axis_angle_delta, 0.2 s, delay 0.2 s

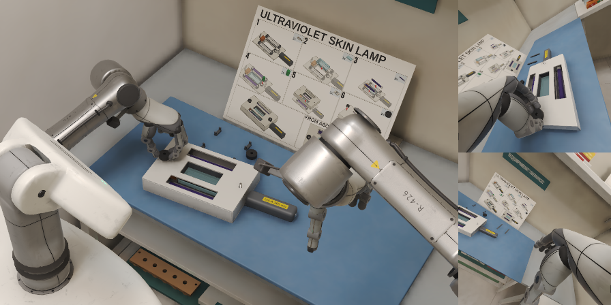R 487 -168 368, 0 0 -100, 100 0 0, 104, tips 9 -10 133, 25 112 135, 7 113 135, -11 113 131. L 663 348 76, 0 1 -100, -64 77 1, 19, tips 16 -32 134, 25 -68 135, 7 -67 135, -12 -47 60. Base. Camera -279 -514 1315, 58 42 -70, 60 -80 2

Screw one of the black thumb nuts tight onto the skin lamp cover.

right position: 0.1 -0.1 0.0
left position: 0.0 -0.1 0.0; rotation: -0.04 0.00 -1.00 15.9; gripper: 2.1; thumb: 0.0 0.1 -0.1; index: 0.0 -0.1 0.0; middle: 0.0 -0.1 0.0; ring: 0.0 0.1 0.0
base: 0.0 0.0 0.0
